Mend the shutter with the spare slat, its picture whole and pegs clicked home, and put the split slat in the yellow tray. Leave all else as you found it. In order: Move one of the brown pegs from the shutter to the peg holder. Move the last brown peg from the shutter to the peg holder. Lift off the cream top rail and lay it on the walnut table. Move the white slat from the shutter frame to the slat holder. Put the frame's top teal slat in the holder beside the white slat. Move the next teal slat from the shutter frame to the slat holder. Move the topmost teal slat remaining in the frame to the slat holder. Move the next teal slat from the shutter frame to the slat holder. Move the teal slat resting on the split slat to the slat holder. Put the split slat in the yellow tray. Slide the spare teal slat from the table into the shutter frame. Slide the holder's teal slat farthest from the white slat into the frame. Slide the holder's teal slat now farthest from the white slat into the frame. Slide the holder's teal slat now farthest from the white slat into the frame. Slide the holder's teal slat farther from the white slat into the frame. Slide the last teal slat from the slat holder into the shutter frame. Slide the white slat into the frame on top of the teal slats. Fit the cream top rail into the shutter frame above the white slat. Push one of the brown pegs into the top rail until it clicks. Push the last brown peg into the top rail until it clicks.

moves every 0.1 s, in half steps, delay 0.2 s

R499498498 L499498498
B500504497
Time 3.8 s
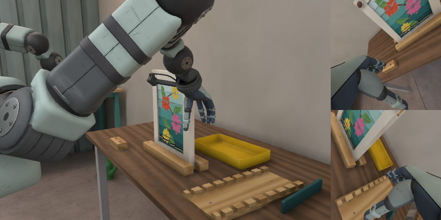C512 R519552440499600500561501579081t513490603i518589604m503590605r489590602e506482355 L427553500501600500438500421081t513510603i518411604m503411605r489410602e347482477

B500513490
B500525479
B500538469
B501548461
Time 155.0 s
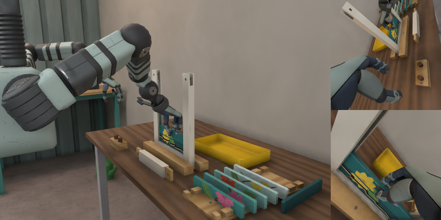C512 R504581516500600500587500550007t512528606i521547606m505547607r491534555e479496445 L440556567500600500404500526052t513493604i519428605m506429605r492466555e350503565

Rt501511497i499495498m500495498r500500498
Rr500500498
hold
Rt501509497r500500498
hold
R500494497r500500498
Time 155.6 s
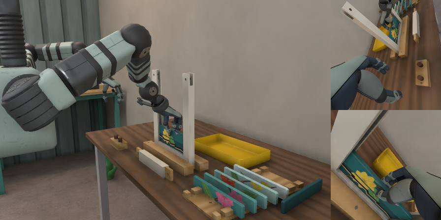C512 R503582515500600500587500550006t513530605i520548605m506548606r491534552e479496445 L440556567500600499404500526052t513493604i519428605m506429605r492466555e350503565

R498474496
R498448496
R500418497r500501498
R498398499
R498388496
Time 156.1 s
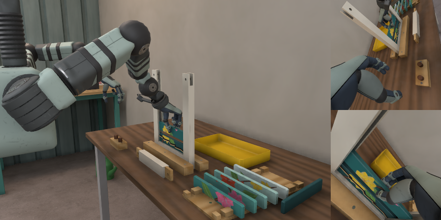C512 R504577515500600500587500550006t513530605i520548605m506548606r491534550e478493444 L440557567500600499404500526052t513493604i519428605m506429605r492466555e350503565

R498386496
R498388496e475462484
R497386498
R498386496
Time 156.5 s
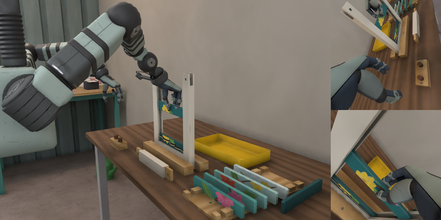C512 R504554515500600500587500550006t513530605i520548605m506548606r491535548e473482439 L440557567500600499404500526052t513493604i519428605m506429605r492466555e350503565

R498386496
R498386496
R499390492
R507404473
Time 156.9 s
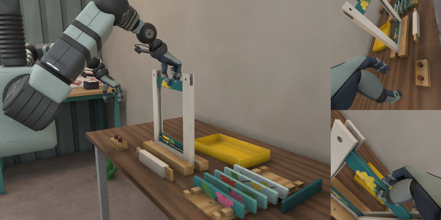C512 R504530515500600500587500550006t513530605i520548606m506548606r491535548e465475437 L440557567500600499404500526052t513493604i519428605m506429605r492466555e350503565

R518422449
R535456422502502501500
R547486403
R550500395
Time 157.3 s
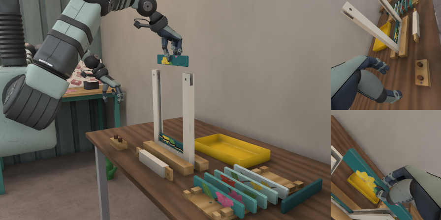C512 R505510511501600500587499550006t513530605i520548605m506548606r491535548e458469436 L440557567500600499404500526052t513493604i519428605m506429605r492466555e350503565

R547502396
R544500396e529506417
R544500396e526512420
R546500397
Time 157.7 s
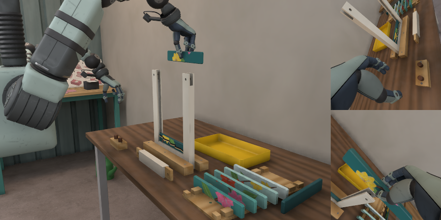C512 R516508490500600501587500549006t513530605i520548605m506548606r491535548e464467417 L440556567500600500404500527052t513493604i519428605m506429605r492466555e350503565

R547502396
R543510395499500502500
R539522397t502509498
R528542404
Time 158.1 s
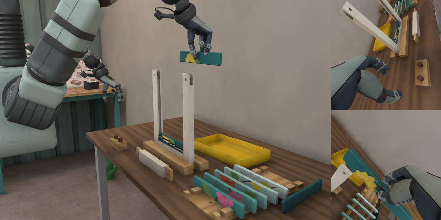C512 R526508468500600501587499549006t513530605i520548605m506548606r491535548e468469399 L440556567500600499404500526052t513493604i519428605m506429605r492466555e350503565

R517560413
R504578426
R494592441
R484600454e517560436
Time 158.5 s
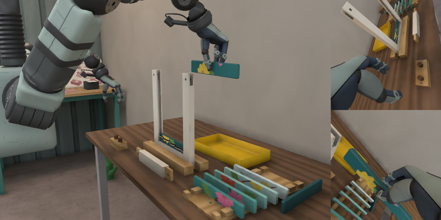C512 R532517448500600501587500549006t513530605i520548605m506548606r491535548e470476382 L440556567500600499404500526052t513493604i519428605m506429605r492466555e350503565

R478602462e515564442
R479602465
R478604466
R478604466e512578454
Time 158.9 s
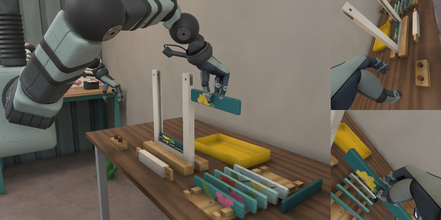C512 R530538437500600501587500549006t513530605i520548605m506548606r491535548e473488367 L440556567500600500404500526052t513493604i519428605m506429605r492466555e350503565

R478602466e509584457
R482600467
R483598473
R489592485
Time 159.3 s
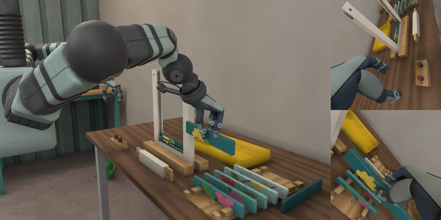C512 R526560430500600501587500549006t513530605i520548605m506548606r491535548e475504357 L440556567500600500404500526052t513493604i519428605m506429605r492466555e350503565

R494588491498498499500
R498576496
R498564499500500500500
R498548499
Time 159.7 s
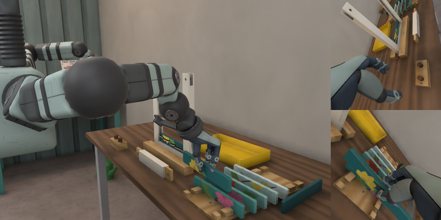C512 R524580426500600500587500550006t513530605i520548605m506548606r491535548e475516353 L440556567500600500404500526052t513493604i519428605m506429605r492466555e350503565

R498536499
R498518499
hold
hold
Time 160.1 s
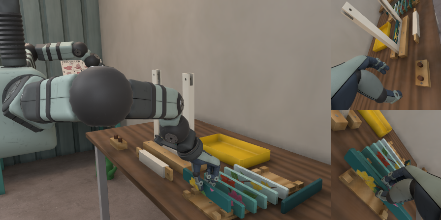C512 R524592426500600500587500550006t513529605i520548605m506548606r491535548e476518354 L440556567500600500404500526052t513493604i519428605m506429605r492466555e350503565

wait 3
R497498500
hold
R497498500
hold
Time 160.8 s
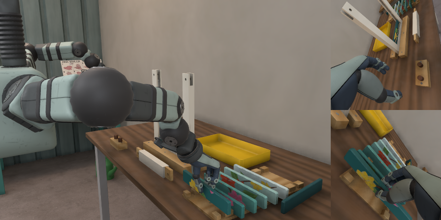C512 R523593426500600500587500550006t513529605i520548605m506548606r491535548e476519354 L440556567500600500404500526052t513493604i519428605m506429605r492466555e350503565

hold
R500502500t501510497i499496499
R500506500498498499500
R498508499498496499500
R500506497
R501506498500498500500
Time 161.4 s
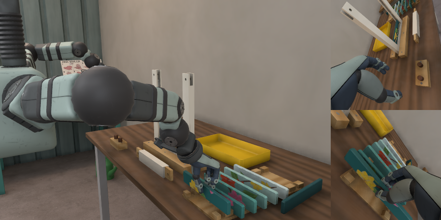C512 R524593426500600500587500550006t513530605i520549606m506548606r491535548e477518354 L440556567500600500404500526052t513493604i519428605m506429605r492466555e350503565

R500506500500496500500
hold
hold
hold
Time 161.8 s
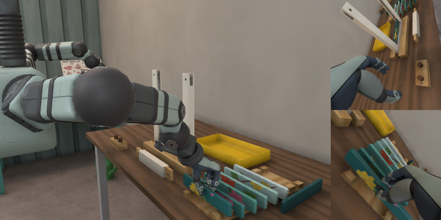C512 R524595426500600500585500552006t513530605i520549606m506548606r491535548e477519354 L440556567500600500404500526052t513493604i519428605m506429605r492466555e350503565

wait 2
R498498499500500503500
hold
R498500499
R498502499
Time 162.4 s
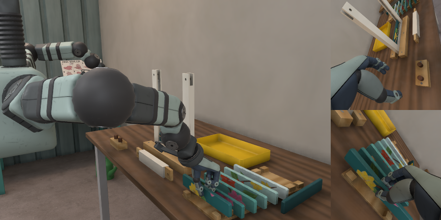C512 R524595426499600500585501553006t513530605i520549606m506548606r491535548e477519354 L440556567500600500404500526052t513493604i519428605m506429605r492466555e350503565

R497504498
R498504499
R498506499
R498508499
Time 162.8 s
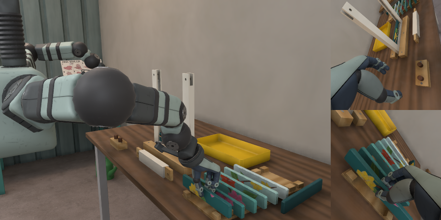C512 R524596426499600500585501553006t513530605i520549606m506548606r491535548e477519355 L440556567500600500404500526052t513493604i519428605m506429605r492466555e350503565

R498510499
R498512499
R498508499
hold
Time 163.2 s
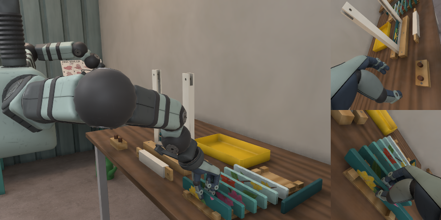C512 R524598426499600500585501553006t513530605i520549606m506548606r491535548e478519355 L440556567500600500404500526052t513493604i519428605m506429605r492466555e350503565

hold
R498500499t500507498i500496499m499496499 L511506481501492498500t500497500i500501500m500502500e509502504
Rt500503500i500499500m500499500 L526516462501484498500t500494500i500505500m500505500e518506509
Rt500499500i500501500m500501500 L541524444500476500500t500491500i500508500m500509500e535498510
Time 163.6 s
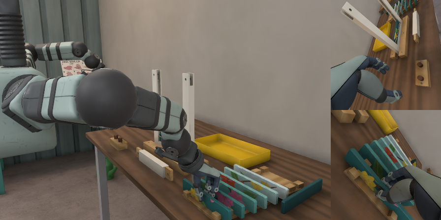C512 R524599426499600500585501553006t513530605i520549606m506548606r491535548e478520355 L440556567500600500404500526052t513493604i519428605m506429605r492466555e350503565

R498498499 L553528432500468500500t500495500i500510500m500505500e556474504
R498496499i500501500 L558532424502464501500t500496500i500505500m500506500e577450497
R498492496t500499500i500501500m500501500 L559532419501464498500t500497500i500505500m500505500
R497478498t500497500i500503500m500503500 L559532419501464498500t500497500
